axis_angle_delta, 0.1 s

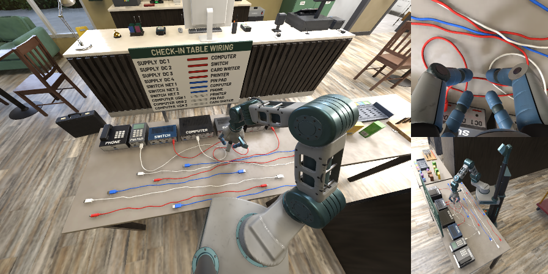R 460 168 62, 5 4 -100, 8 100 4, 37, tips 0 -28 157, 28 0 157, 0 28 157, -28 0 157. Base. Head 16 54. Camera 10 183 722, 57 16 -81, 28 -96 0

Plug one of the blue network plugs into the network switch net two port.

position: -3.1 3.0 0.1; rotation: -0.05 0.06 1.00 14.0; gripper: 3.8; thumb: 0.0 0.0 0.0; index: 0.0 0.0 0.0; middle: 0.0 0.0 0.0; ring: -0.1 0.0 0.0
